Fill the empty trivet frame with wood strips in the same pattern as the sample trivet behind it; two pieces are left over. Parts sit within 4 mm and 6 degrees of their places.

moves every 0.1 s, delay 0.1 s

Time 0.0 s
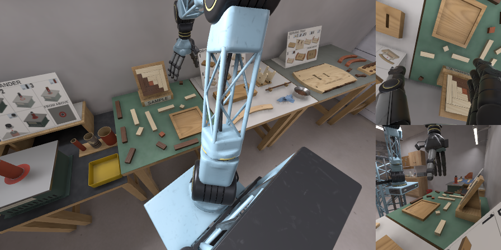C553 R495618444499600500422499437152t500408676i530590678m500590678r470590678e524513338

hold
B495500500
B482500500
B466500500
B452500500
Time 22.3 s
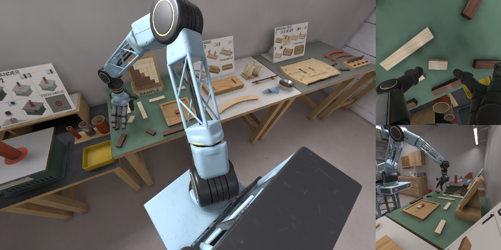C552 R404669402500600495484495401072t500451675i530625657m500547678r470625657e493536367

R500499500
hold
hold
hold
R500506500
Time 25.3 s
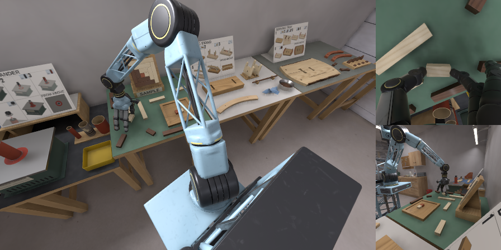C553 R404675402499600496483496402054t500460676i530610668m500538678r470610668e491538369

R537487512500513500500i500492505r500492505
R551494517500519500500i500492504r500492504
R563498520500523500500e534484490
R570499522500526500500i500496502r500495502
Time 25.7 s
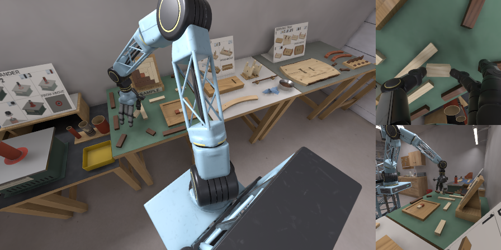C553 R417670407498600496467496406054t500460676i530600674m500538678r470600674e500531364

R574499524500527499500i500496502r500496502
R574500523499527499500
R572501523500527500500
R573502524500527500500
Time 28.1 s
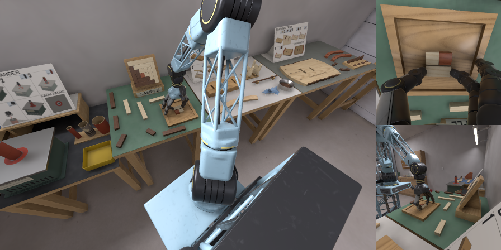C553 R481679428495600497408495462054t500460676i530594677m500538678r470594677e526526361

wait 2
Rt500506499m500490498
R500501500t500500499m500499500
Rt500499500m500501500
R500500500
R500499500t500499500m500501500
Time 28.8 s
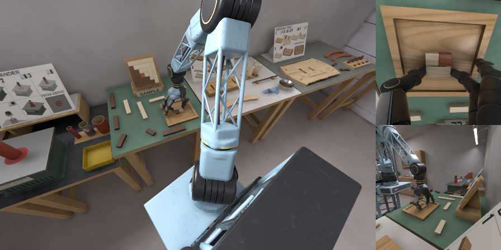C553 R481679427495600497408495462057t500459675i530594677m500539678r470594677e526526361

R500498500t500499500
Rt500495500i500502499m500505500r500502499
Rt500493500i500516492m500507500r500516492
Ri500522487r500523487
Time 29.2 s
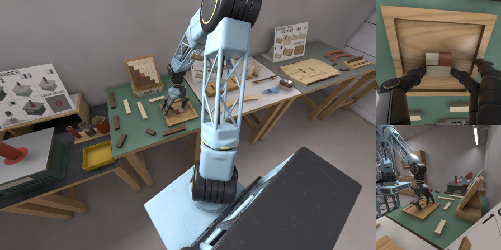C553 R481678427495600497408495462060t500457676i530595676m500541678r470594677e526526360

Ri500520486m500503500r500521486
Ri500514489r500514489
R500497500i500510492m500501500r500508493
R500492500r500509492
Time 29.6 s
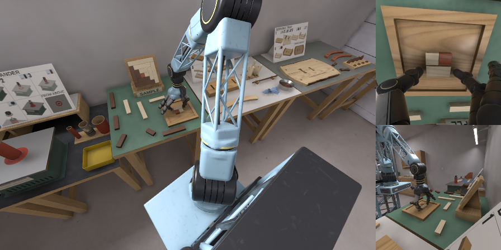C553 R481678427495600497408495462071t500452676i530618662m500546678r470617664e526526360

R499485499r500505496
R498480498500501500500i500501499r500505496
R494479492500504500500
R487481483500509500500
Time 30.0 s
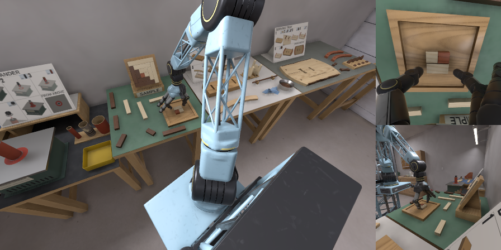C553 R481673427495600498408495462072t500452676i530624658m500547678r470623659e526524357

R476487471500515499500
R466494460500521499500
R459499450500526499500r500502498
R456500445500528500500
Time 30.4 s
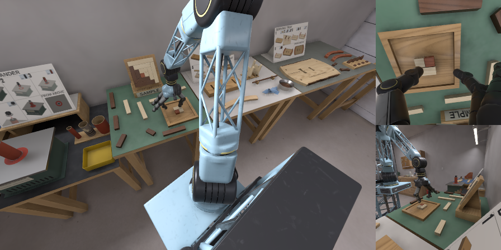C553 R472668417496600499402496481072t500451676i530624657m500547678r470623658e519518348

R456499445500528500500
R458500448500527500500
R460501452500525501500r500503497
R463503456500523501500
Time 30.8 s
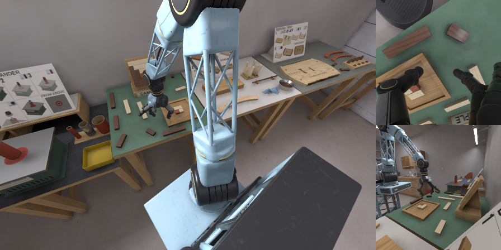C553 R455668395496600501402496520072t500452676i530624657m500547678r470623659e507513336

R468503460500521501500
R476503471500515500500
R485502481500509500500
R493501492
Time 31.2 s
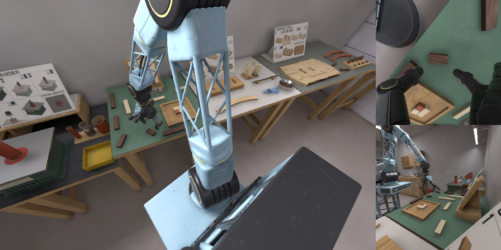C552 R443669379496600503412496547072t500452676i530624657m500547678r470622659e500511328

R498501497500502501500
hold
hold
hold
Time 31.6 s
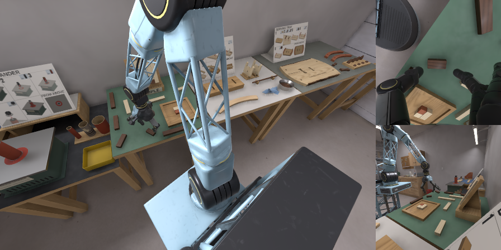C553 R441670377496600503414495550072t500452676i530624657m500547678r470622659e498511327

R500506500
R501512500499501500500
R501521500499502500500
R501524499
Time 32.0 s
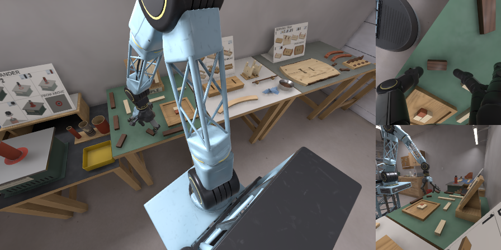C553 R441673377496600502414495551072t500452676i530624657m500547678r470622659e498512329

R500523499
R500517500
R500509500
hold
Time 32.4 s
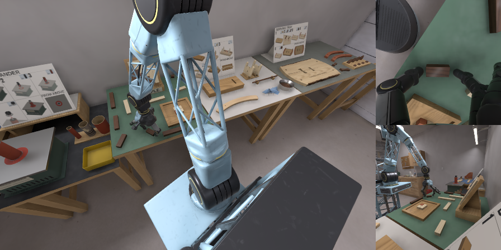C553 R441681377496600502415496552072t500451676i530624657m500547678r470622659e493515335

R500500500
hold
hold
Rt500503500m500497500r500502498
Rt500507500m500493500
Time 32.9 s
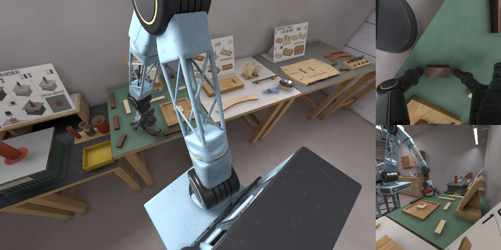C553 R441681377496600502415495552072t500452676i530624657m500547678r470622659e493515336

Rt500510500m500490500
Rt500501500m500498500
Rt500505500i500497503m500492499r500501499
Rt500501500i500501500m500498500r500503497
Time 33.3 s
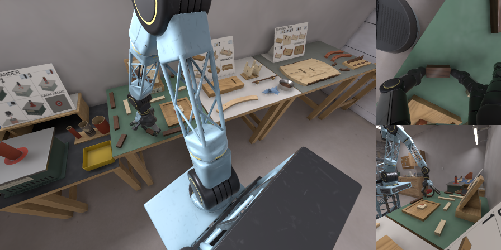C553 R441681377496600502415495552059t500458676i530624657m500540678r470621660e493515336

Rt500506500i500497502m500491499r500502498
Rt500510498i500495504m500486497r500498501
Rt500512498i500492507m500482496r500494505
Ri500494505r500493505
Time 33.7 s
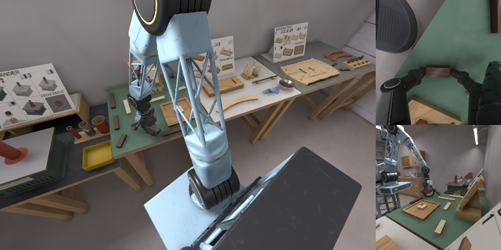C553 R441681377496600502415495552054t500459676i530617664m500537678r470617664e493515335

R500497500t500513498i500495504m500482496r500495504
R500491500i500495504r500496503
R501484501i500496503r500494504
R502477502500501500500r500497502
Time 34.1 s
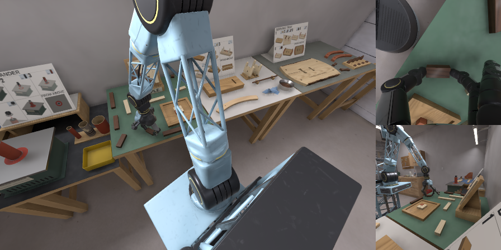C553 R441679377496600502415495552054t500460676i530610669m500537678r470610669e494515335

R506476508500504500500
R513479518500508500500i500499500r500499501
R523487532500514500500
R533494545500519499500i500499500r500499500
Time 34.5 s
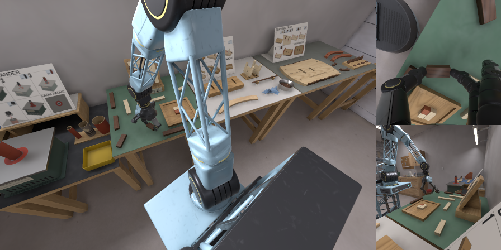C552 R445671382496600503419495558054t500460676i530607671m500537678r470608671e498511329

R540499555500523499500i500495503r500501499e511507521
R545502560500526500500i500493504e511509526
R544504558500526500500e509510526
R538504551501522500500
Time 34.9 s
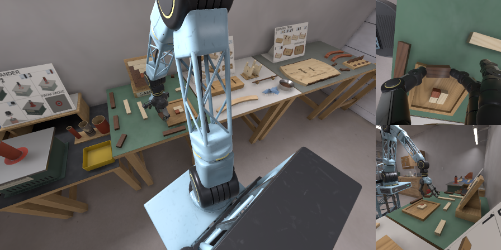C553 R460670404497600503442496581054t500460676i530602673m500537678r470603673e503514336

R528504539501517499500i500497501
R519503526501511500500
R510502514501506500500i500497501
Ri500496501
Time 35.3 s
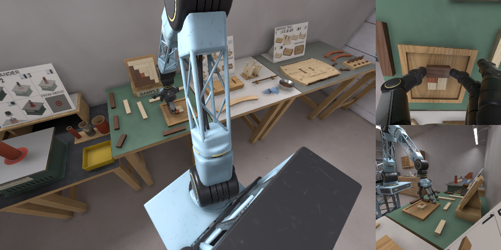C553 R471672418498600504461496592054t500460676i530598675m500537678r470603673e505517344

hold
R499500500
hold
hold
R499504499
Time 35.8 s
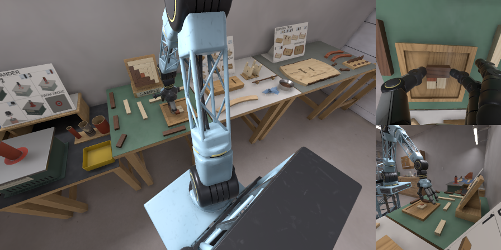C553 R471672419498600504461495592054t500460676i530594676m500537678r470603673e505517345

R498507498
R498511499
R499512499
R501511500
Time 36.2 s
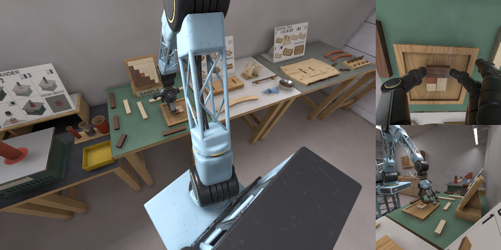C553 R471674419498600504461495592054t500460676i530594676m500537678r470603673e504518346

R502509501
R503506501
R503504500
hold
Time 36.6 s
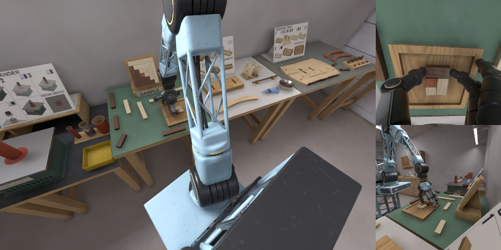C553 R471678419498600504461495592054t500460676i530594676m500537678r470603673e503520349

hold
hold
R500500501499500500500t500509498m500486497r500504498
Rt500503499m500495499r500501499
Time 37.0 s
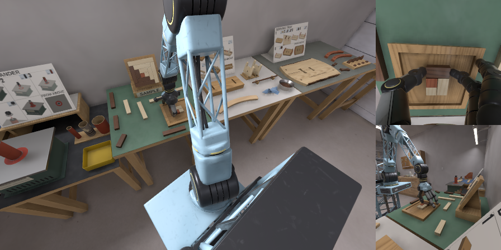C553 R472679419498600504461495592054t500460676i530594676m500537678r470603673e503520349

Rt500499500m500501500r500499500
hold
R500499499t500499500
Rt500499500m500501500r500501500
R500498500t500497500i500504498m500503500r500503498
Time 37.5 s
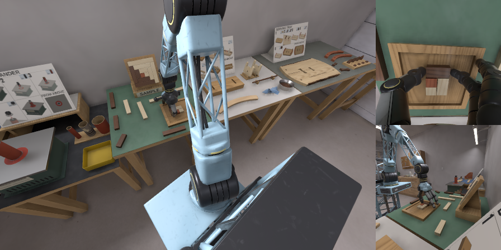C553 R472679419498600503461496592058t500458676i530594676m500539678r470603673e503520349

R500499500t500493500i500512494m500507500r500508495
Ri500520489r500508495
Rr500515489
Ri500514491r500510493
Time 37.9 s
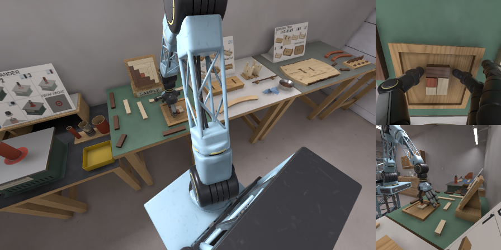C553 R472678419498600504461496592069t500453676i530610668m500545678r470610669e503520349

R500497500t500497500i500511492m500503500r500509493
R500492500t500494500i500508493m500506500r500507494
R499485499t500491500i500504496m500509500
R498479498t500489500m500510500r500504496
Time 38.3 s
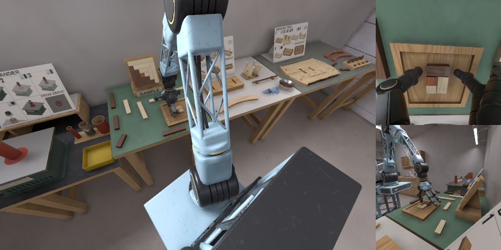C553 R472676419498600504461496592078t500448676i530622659m500550678r470622660e504520348

R492479494500502500500t500489500i500502498m500511500r500502498
R483481487500504500500r500502498
R471488477500506500500r500504497
R459494468500508499500
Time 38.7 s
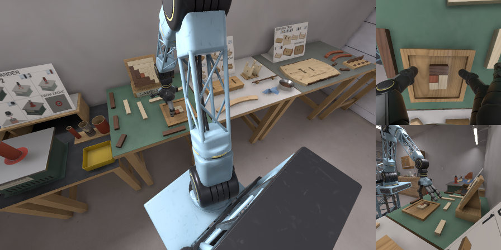C553 R467669415498600504465496593100t500437676i530624657m500561678r470622659e504516342

R450499460500510499500r500501498
R444500456500511500500
R443500454499512501500
R442500453499512501500r500501500
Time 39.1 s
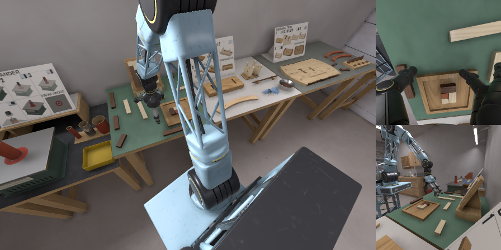C553 R448668399499600504478496598102t500437676i530624657m500562678r470624657e495514334

R441501454499512500500r500500501
R441500453500512500500r500500501
R442500454500512500500
R442501454500511501500
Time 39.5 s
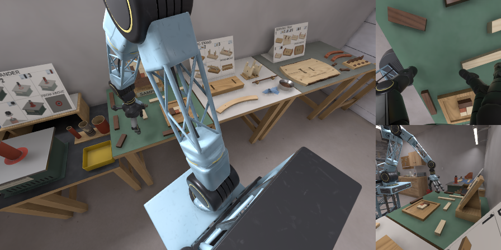C553 R424668380500600504496496600102t500436676i530624657m500562678r470625657e484514326

R446503457500510501500r500501499
R453503463500509501500
R465503472499508500500
R476502482499505501500
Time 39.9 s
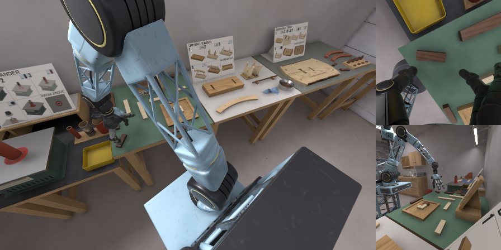C552 R404669364501600504510496599102t500436676i530624657m500562678r470623658e473516320

R487502490e495503501
R495501496500501501500e499501503
hold
hold
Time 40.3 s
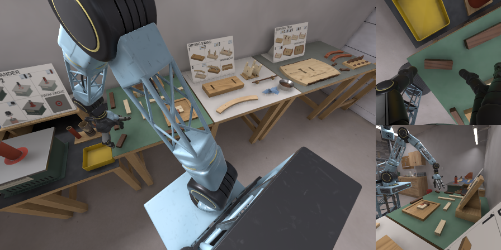C553 R399670360501600504514496599102t500436676i530624657m500562678r470623658e469518319

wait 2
R501506501
R502513501
R502521502
R502524502
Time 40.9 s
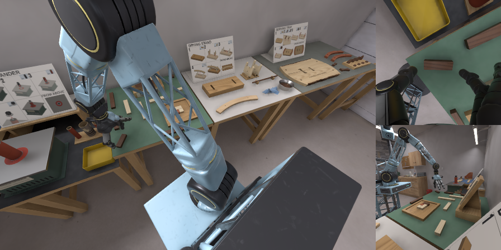C552 R399672360500600503514497599102t500436676i530624657m500562678r470623658e468519320

R501522501
R501517500
R501509499
hold
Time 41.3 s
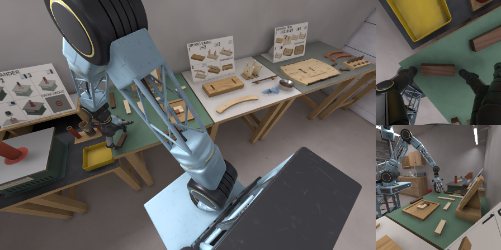C553 R400681361500600503514497599102t500436676i530624657m500562678r470623658e464522323

hold
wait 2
Rt500502500m500498500
Rt500505500m500495500
Rt500508500m500491500
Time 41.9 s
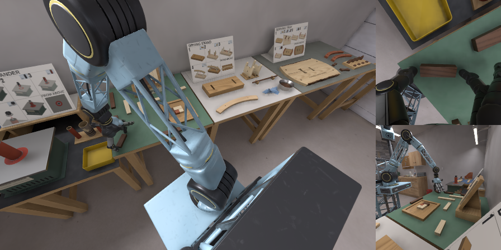C553 R400681361500600503514497599100t500437676i530624657m500561678r470623658e463522323

Rt500505500m500499500
Rt500502500i500499502m500495500r500501499
Rt500496500i500501500m500498500
Rt500500499m500495500r500502498
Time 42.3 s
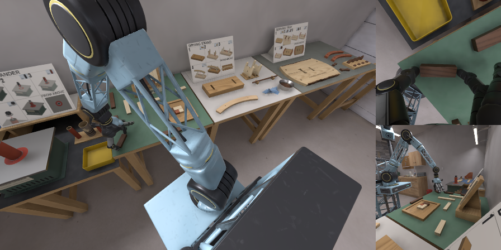C553 R400681361500600503514497599090t500442676i530625657m500555678r470623659e463522323

Rt500503500m500496500
Rt500505500
Rt500501500m500499500
Rt500504500i500499501m500491499r500501499
Rt500509500i500495504m500484499r500497503
R500499500t500512500i500491507m500480498r500493506
R500494500i500492506m500482498r500491507
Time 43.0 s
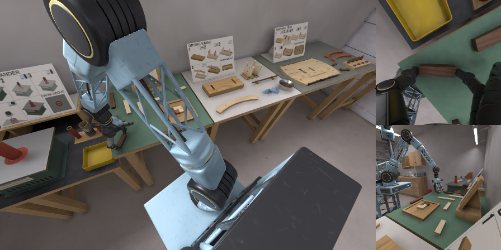C553 R400681361500600503514497599085t500442676i530622660m500551678r470621660e463522323

R500488501t500514499i500492506m500481498r500491507
R501480501500499500500i500492505r500493505
R504476502500497499500i500492505r500495503
R512477507500491499500i500492505
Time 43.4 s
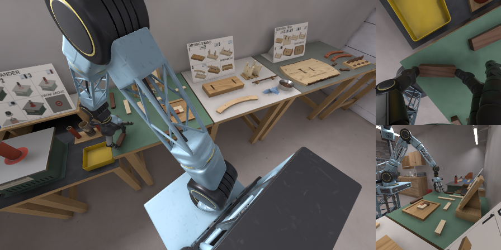C553 R400677361500600504513496599084t500443676i530611668m500550678r470611668e466520322

R522483513499485499500i500492505r500496502
R535491521499476500500i500492505r500494503
R544496526499470500500i500494503r500493504
R548499527499466499500r500493503
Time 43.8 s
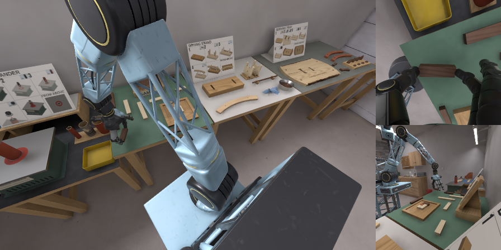C553 R408670366500600503493497600084t500443676i530601674m500550678r470605671e475516322

R547500528499467499500
R546501527499468499500i500497501r500495502
R546500527499468499500
R546500527499468499500
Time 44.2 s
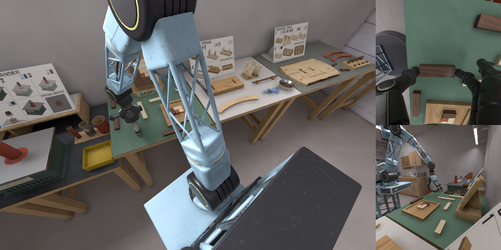C553 R427670377499600502450498586084t500443676i530597675m500550678r470598675e487514328

R545500527499468499500
R545500526499469500500
R545500526500469500500
R545500526500469500500
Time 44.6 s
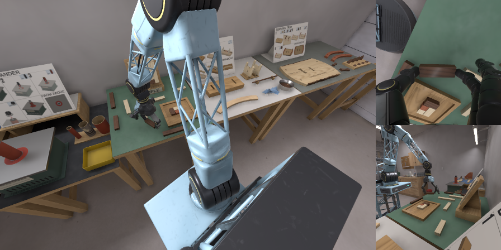C553 R444670387499600501417499556084t500444676i530595676m500551678r470596676e498513333

R545500526500468500500
R546500527500468500500e533503514
R546501527500468500500e534504515
R546503527500467500500e533506515
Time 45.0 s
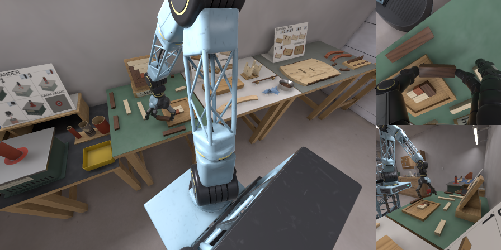C553 R462670398498600500401498515084t500444676i530595676m500551678r470596676e510513338

R544504526500469500500e530506514
R539505522500473500500e526507513
R529505516500480500500e519505510
R518504510500488500500
